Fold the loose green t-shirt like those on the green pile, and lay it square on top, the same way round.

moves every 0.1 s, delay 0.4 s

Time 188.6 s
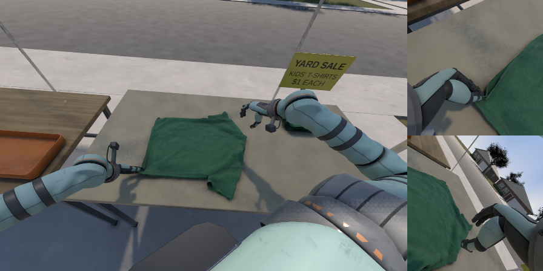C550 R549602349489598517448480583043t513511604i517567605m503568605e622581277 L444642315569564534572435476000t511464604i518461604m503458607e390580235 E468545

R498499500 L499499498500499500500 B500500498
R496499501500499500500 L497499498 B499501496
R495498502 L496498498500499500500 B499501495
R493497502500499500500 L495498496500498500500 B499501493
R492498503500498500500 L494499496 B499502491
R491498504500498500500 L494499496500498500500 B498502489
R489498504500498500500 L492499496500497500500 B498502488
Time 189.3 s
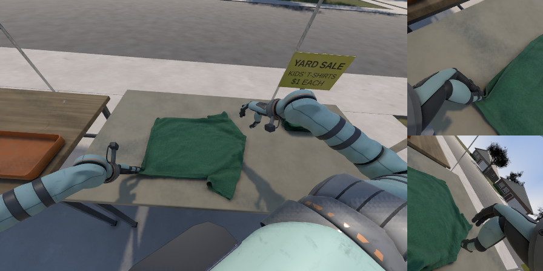C550 R549603350489598517447480582043t513511604i517567605m503568605e622581277 L444642314569564535572435477000t511464604i518461604m503458607e390580234 E468545

R488498505500497500500 L491498495500497500500 B498503486
R486498506500496500500 L491498495500497500500 B498503485
R484498506501496500500 L490499494500497500500 B498503483
R484498506501497500500 L489499494500497500500e495496494 B497503482
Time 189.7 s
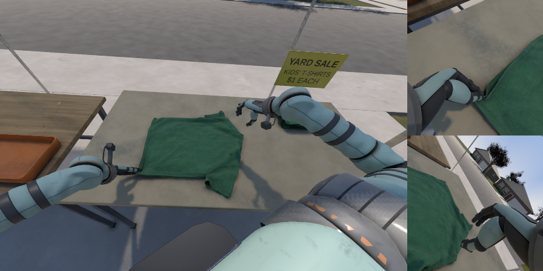C550 R545602352489598516445480581043t513511604i517567605m503568605e621580282 L441642313568564537573435479000t511464604i518461604m503458607e389580233 E468545

R483498507500497500500 L489499494500496500500e495496494 B497503481
R482498507500496500500 L489498493500496500500e495498492 B497504480
R481498507500495501500 L488498492500496500500e495498491 B497504479
R480498507500495501500 L487499492500496500500e495498491 B496504478
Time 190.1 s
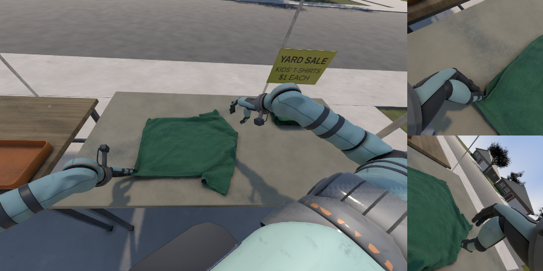C550 R539602355488598516441480578043t513511604i517567605m503568605e618579289 L437642312566564540574435482000t511464604i518461604m503458607e387580230 E468545

R479498507500496500500 L487499492500495500500e495498490 B496504478
R479498506500496500500 L488498491500495500500e495498490 B497504477
R479498507501495500500 L487498490500495500500e495498490 B497504476
R478498507501495500500 L487499491500495500500e495498490 B496505476
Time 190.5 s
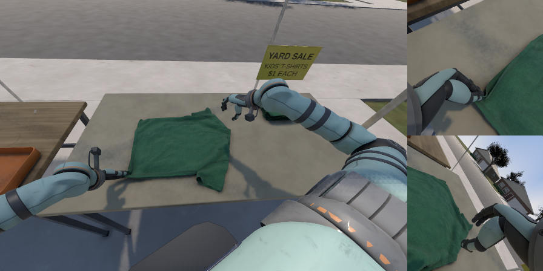C550 R531602358487598515436480575043t513511604i517567605m503568605e614578296 L432642309563564544575435487000t511464604i518461604m503458607e385578226 E468545

R477498506500495500500 L487499491500496500500 B496505477
R477497505500495501500 L487499490500496500500 B497504477
R477498504500496501500 L488499490500495500500 B497504476
R478499505500496500500 L489499490500495500500 B496505477
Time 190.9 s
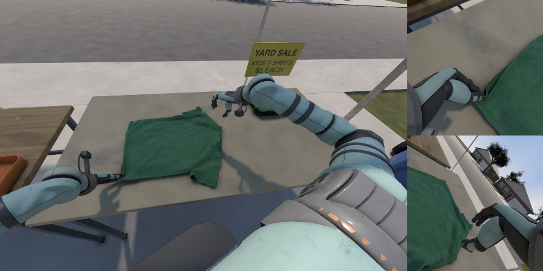C550 R522602362486598514431480570043t513511604i517567605m503568605e607579304 L426642306560564548575435492000t511464604i518461604m503458607e382577222 E468545

R479498505501495500500 L489498490500496500500 B496504478
R479498503501495500500 L489498490500496500500e498504487 B497504478
R480498502500496500500 L490499490500496500500e500509485 B497504478
R481498503500496500500 L490499491500496500500e500510485 B497504480
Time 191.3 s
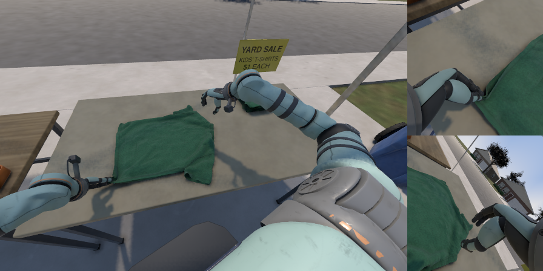C550 R512602365485598513427480565043t513511604i517567605m503568605e599581311 L421642302556564552576435498000t511464604i518461604m503458607e381576217 E468545

R481498502500496501500 L491499491500496500500e500509486 B497503481
R482499502500497501500 L492499491500496500500e501509487 B497503482
R485498502501497500500 L493498492501496500500e501508488 B497503483
R486498500500497500500 L494499492501497500500e501508489 B498503484
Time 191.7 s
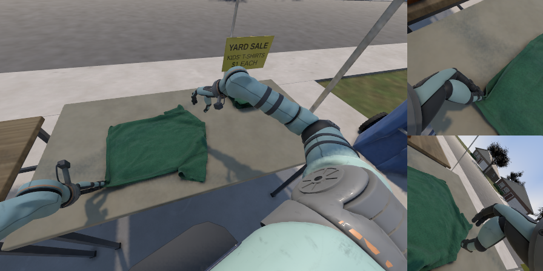C550 R502602367485598512422481560043t513511604i517567605m503568605e591583317 L416642298553564556576435503000t511464604i518461604m503458607e380578211 E468545

R487498500500497500500 L494499493500498500500e502507490 B498503486
R488498501 L493498494500498500500e502506492 B498503488
R490498501500498500500 L495499494500497500500e501505493 B498502489
R491499500 L497499495e501505495 B499501491
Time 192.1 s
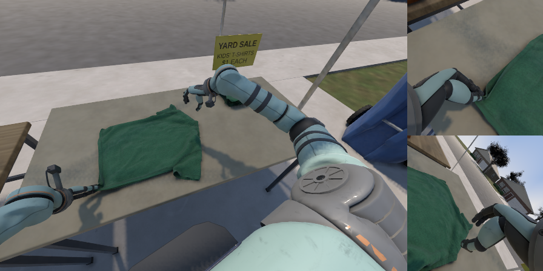C550 R494602369484598511419480555043t513511604i517567605m503568605e584585320 L412642295550564559575435507000t511464604i518461604m503458607e380581204 E468545

R494499500501499501500 L498498496500499500500e501503496 B499501493
R496498500501499501500 L498499497500499500500e501503497 B499501494
R497498499500499500500 L499498498 B499501496
L500498498
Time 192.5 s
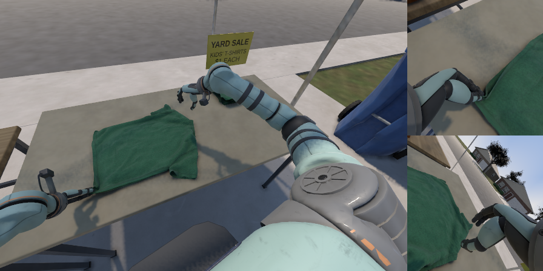C550 R489602369484598510417481552043t513511604i517567605m503568605e579585322 L409642292547564561575435510000t511464604i518461604m503458607e381584200 E468545

hold
hold
hold
E509501
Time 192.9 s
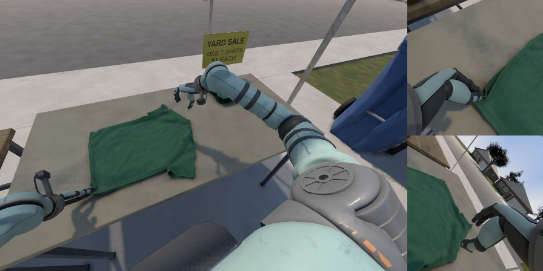C550 R486602369483598510416480551043t513511604i517567605m503568605e577585323 L408642291547564562575435511000t511464604i518461604m503458607e381584198 E468545

E532505
E562510
E585513
E587513
E568510
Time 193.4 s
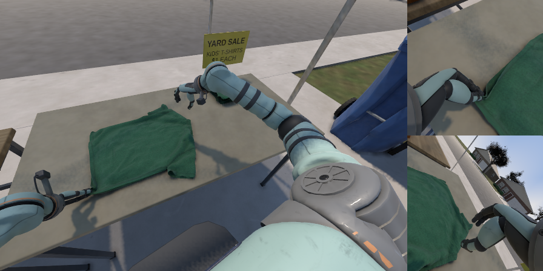C550 R488602369483598510416480551043t513511604i517567605m503568605e577585322 L408642292547564561575435510000t511464604i518461604m503458607e381584199 E469545

L500498499
hold
hold
hold
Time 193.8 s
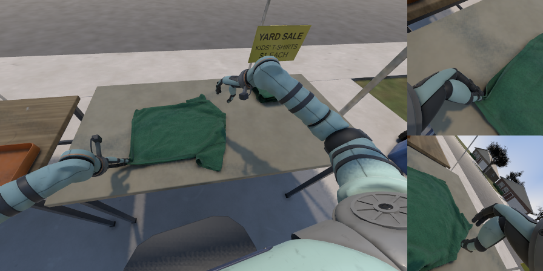C554 R532600368487598515436480574043t513511604i517567605m503568605e603584295 L433640317563564544575435487000t511464604i518461604m503458607e378583238 E487547

hold
hold
hold
R496505485499502499500t500501500
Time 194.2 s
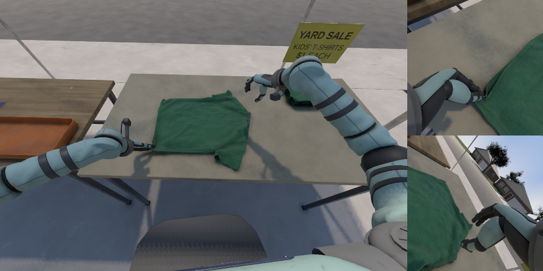C555 R551600363489598517446480582043t513511604i517567605m503568605e612583281 L446640326569564535572435477000t511464604i518461604m503458607e381582254 E494549

R492513470497505499500t500510499i500494499m500497499
R491515465497506499500t500502500i500498500m500498500
R492515466497506499500t500507500i500495500m500497500
R491515466496506499500t501517496i500488498m500493499
R491515466496506499500t500498500i501500500m500499500
R491516467497505499500
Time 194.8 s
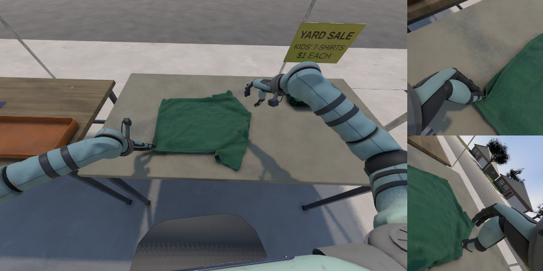C555 R549603356491598515449482584041t513513604i517566605m503567605e614585278 L446640326569564535572435477000t511464604i518461604m503458607e381582254 E494549

R491516467497505498500i500507501
R491515466496506498500
R492515466496506499500e495515490
R492516466496505499500
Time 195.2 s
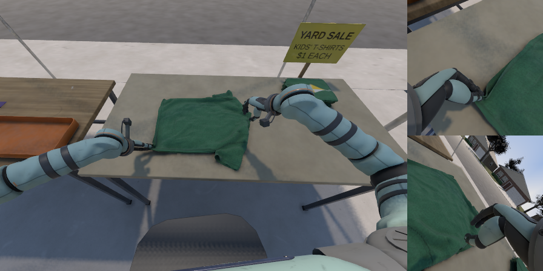C555 R545611341494599511458487590021t513525603i517557604m503562604e616588273 L446640326569564535572435477000t511464604i518461604m503458607e381582255 E494549

R491515468496505499500
R493515475497504499500
R495516482498503499500
R496516485499502499500
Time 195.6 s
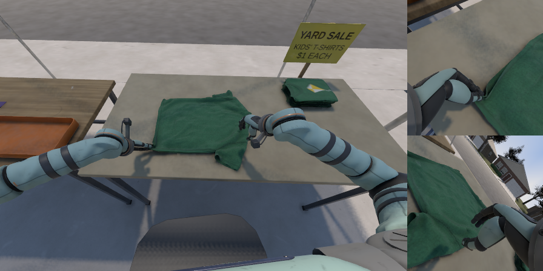C555 R542618327497600507466492594037t513515604i518564605m503564605e615594268 L446640326569564535572435477000t511464604i518461604m503458607e381582255 E494549

R497515486499502499500
R496515486498502499500
R496515486499502500500
R496516486499502500500
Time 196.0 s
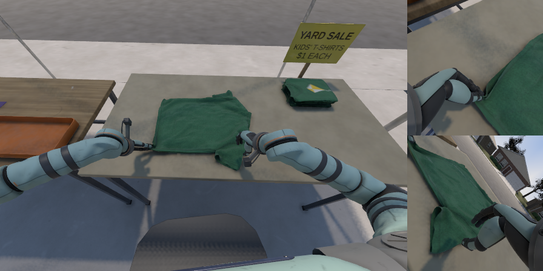C555 R539626315498600503472497596037t513514604i518564605m503564605e613600263 L446640326569564535572435477000t511464604i518461604m503458607e381582255 E494549

R496515487499502499500
R498512492
R500510497
R501508499
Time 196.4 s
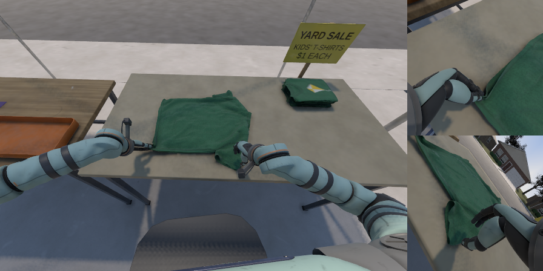C555 R537633309499600501475499597037t513514604i518564605m503564605e611605258 L446640326569564535572435477000t511464604i518461604m503458607e381582255 E494549

R501507499
R500504499
hold
hold
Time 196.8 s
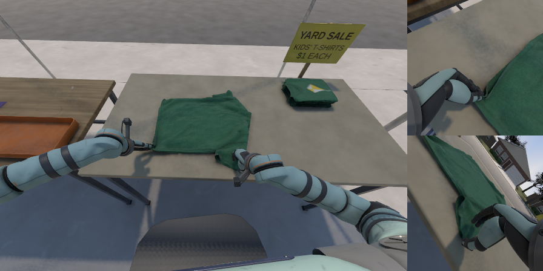C555 R536640306500600500476500597037t513514604i518564605m503564605e610608255 L446640326569564535572435477000t511464604i518461604m503458607e381582255 E494549

hold
hold
hold
R501499500
hold
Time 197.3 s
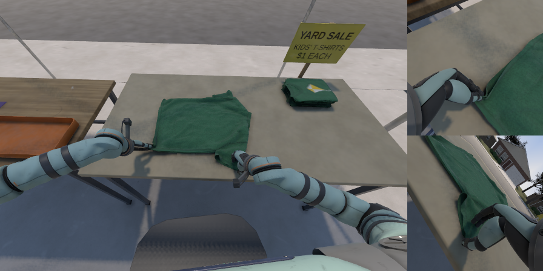C555 R536642306500600500476500597037t513514604i518564605m503564605e610608254 L446640326569564535572435477000t511464604i518461604m503458607e381582255 E494549

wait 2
R500499499
R500501499
hold
R501501499
R501502499
hold
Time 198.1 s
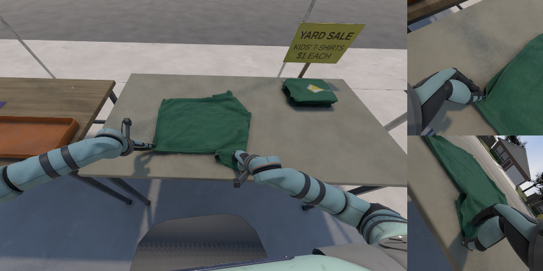C555 R536642306500600500476500597037t513514604i518564605m503564605e610608254 L446640326569564535572435477000t511464604i518461604m503458607e381582255 E494549

R500501499
R500502500
R500501500
R500501499
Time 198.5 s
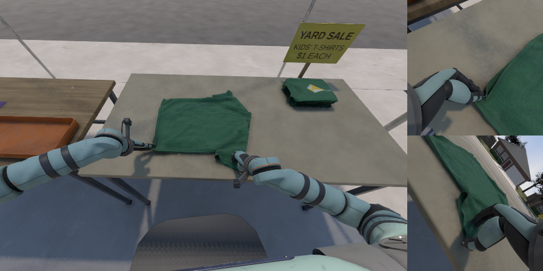C555 R536643306500600500476500597037t513514604i518564605m503564605e610608253 L446640326569564535572435477000t511464604i518461604m503458607e381582255 E494549

R500501499
R500501499
R500502499
Rm500500501
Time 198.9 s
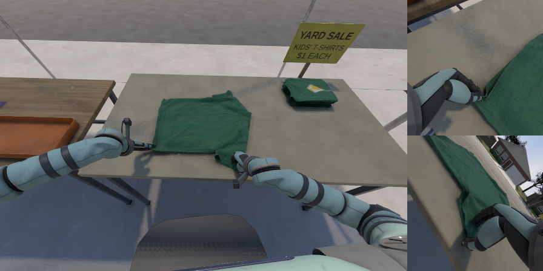C555 R536644306500600500476500597037t513514604i518564605m503564605e610609253 L446640326569564535572435477000t511464604i518461604m503458607e381582255 E494549

R500499499
hold
hold
R501499499
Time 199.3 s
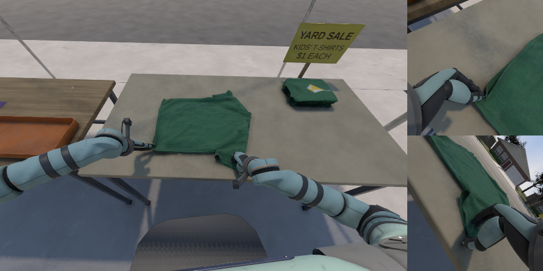C555 R536645307500600501476499597037t513514604i517564605m503564605e610609253 L446640327569564535572435477000t511464604i518461604m503458607e381582255 E494549

Ri501501501
hold
hold
R500500499
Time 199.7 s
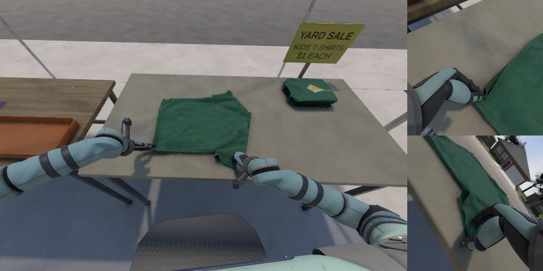C555 R536645306500600501476500597037t513514604i517564605m503564605e610609253 L446640327569564535572435477000t511464604i518461604m503458607e381582255 E494549

hold
hold
Ri500501499m501501500
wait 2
R500500499m500501500
hold
Rt500505500i500496500m499496500
R500500500
R500500501m500496500
R500500501t500503500i500496500m500496500
R500500501t500503500m500496500
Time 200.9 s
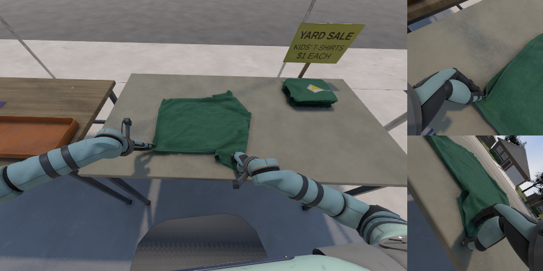C555 R536645306500600501476500597037t513514604i518565605m504564605e610609253 L446640327569564535572435477000t511464604i518461604m503458607e381582255 E494549

R500500501t500503500i500496500m500496500
R500500501t500503500m500496500
R500500501t500503500i500497500m500496500
R500500501t500503500i500497500m500496500
